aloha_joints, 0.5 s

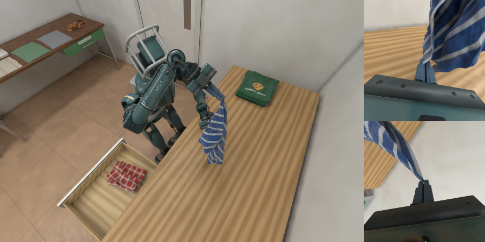R joints 132 29 -70 77 77 -94 -99, 518 -145 1448, 85 9 -52, 24 81 54, 2. L joints 29 13 -45 118 9 -64 19, 500 -39 970, 76 -52 -40, -59 -80 -8, 2. Torso joints 378. Base. Camera 646 -567 1902, -34 46 -82, 83 55 -4
[0.509, 0.232, -0.788, 2.059, 0.159, -1.115, 0.337, 0.02, 2.308, 0.499, -1.229, 1.343, 1.349, -1.643, -1.731, 0.02, 0.378, 0.000, 0.000, 0.000]

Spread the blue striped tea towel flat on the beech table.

[0.679, 0.412, -0.692, 2.225, 0.478, -1.393, 0.188, 0.00, 2.309, 0.577, -1.212, 1.404, 1.380, -1.743, -1.572, 0.00, 0.378, 0.000, 0.000, 0.000]
